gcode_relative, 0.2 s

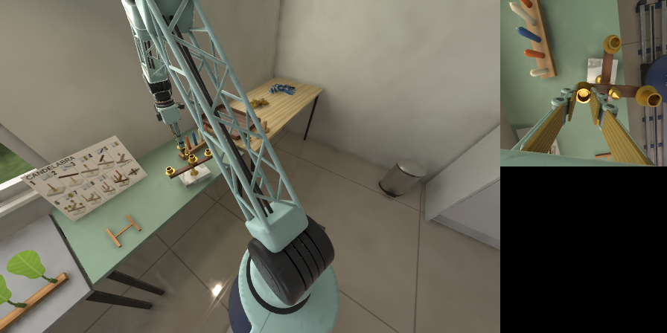R 828 -228 986, 0 0 -100, -95 31 0, 28. Base. Camera 28 146 1602, 42 -55 -73, -80 -60 0

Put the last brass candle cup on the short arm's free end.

G91 G1 X-0.2 Y0.0 Z-0.8 A0.0 B0.0 C0.0 S0.0
